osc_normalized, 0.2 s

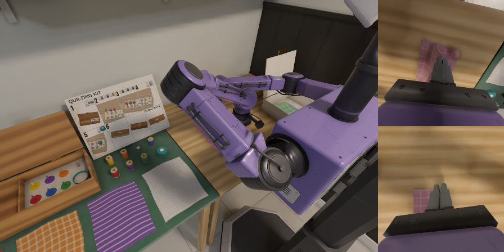R 605 6 100, 49 -6 -87, 11 -99 13, 6. L 337 47 101, 0 0 -100, -1 100 0, 2. Base. Camera -65 541 717, 64 -38 -67, -53 -85 -2

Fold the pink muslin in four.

[-0.010, -0.088, 0.018, 0.054, 0.010, 0.024, 0.90, 0.005, -0.067, 0.032, 0.000, 0.000, 0.000, 0.95, 0.000, 0.000, 0.000]
